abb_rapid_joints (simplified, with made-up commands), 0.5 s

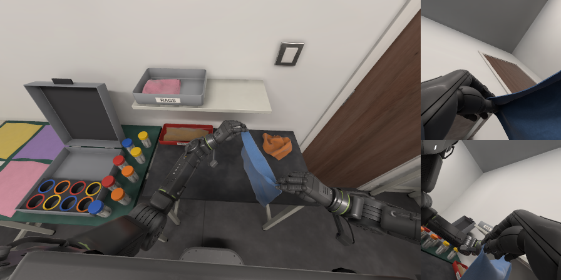R joints 0 93 -51 128 31 46 19, 316 -189 276, 33 75 -57, 23 52 82, 0, tips 12 39 105, 19 44 106, 4 43 108, -11 38 102, -23 40 92. L joints 20 -2 -23 73 -50 50 69, 531 -103 275, 36 -92 -17, -6 16 -99, 0, tips 11 -39 105, 17 -45 106, 3 -42 106, -10 -38 103, -23 -40 91. Torso joints 844. Base. Camera 129 2 709, 63 4 -78, 6 -100 0
T_ROB_R: MoveAbsJ [0.0,93.4,-50.9,127.6,31.2,45.6,18.6], v10, fine, tool0;
T_ROB_R: g_MoveTo 0.0;
T_ROB_R: Set_thumb [12.3,39.3,104.7];
T_ROB_R: Set_index [19.0,43.6,106.0];
T_ROB_R: Set_middle [3.9,42.8,108.1];
T_ROB_R: Set_ring [-10.9,38.1,102.1];
T_ROB_R: Set_little [-23.0,39.6,91.6];
T_ROB_L: MoveAbsJ [20.4,-1.6,-23.4,73.3,-49.6,50.4,68.8], v10, fine, tool0;
T_ROB_L: g_MoveTo 0.0;
T_ROB_L: Set_thumb [11.4,-38.8,104.7];
T_ROB_L: Set_index [17.3,-45.3,106.4];
T_ROB_L: Set_middle [2.7,-42.4,106.5];
T_ROB_L: Set_ring [-10.1,-38.1,102.5];
T_ROB_L: Set_little [-23.2,-39.8,91.4];
Set_torso [844.5];
Set_base [0.0,0.0,0.0];

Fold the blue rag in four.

T_ROB_R: MoveAbsJ [0.0,93.5,-50.8,127.6,31.1,45.5,18.7], v10, fine, tool0;
T_ROB_R: Set_thumb [14.1,50.4,101.3];
T_ROB_R: Set_index [16.7,34.7,103.0];
T_ROB_R: Set_middle [4.2,34.7,103.9];
T_ROB_R: Set_little [-23.0,39.5,91.6];
T_ROB_L: MoveAbsJ [20.4,-1.6,-23.5,73.5,-49.6,50.3,69.0], v10, fine, tool0;
T_ROB_L: Set_thumb [15.3,-64.1,93.0];
T_ROB_L: Set_index [16.3,-28.8,99.5];
T_ROB_L: Set_middle [3.9,-34.1,102.2];
T_ROB_L: Set_ring [-10.1,-38.0,102.5];
T_ROB_L: Set_little [-23.2,-39.6,91.3];
Set_base [-0.1,0.0,0.0];
